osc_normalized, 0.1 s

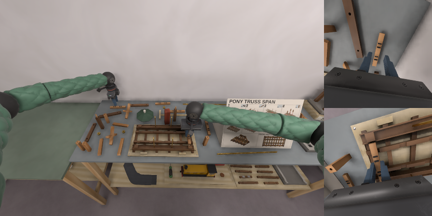R 602 -146 946, 1 0 -100, -1 100 0, 15. L 892 381 942, 0 0 -100, 100 6 0, 34. Base. Head 1 43. Camera 149 3 1594, 72 2 -69, 3 -100 0

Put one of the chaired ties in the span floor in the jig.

[0.001, 0.010, -0.002, 0.000, 0.000, 0.000, 1.00, 0.000, 0.000, 0.000, 0.000, 0.000, 0.000, 0.37, 0.000, 0.000, 0.000, 0.000, 0.000]
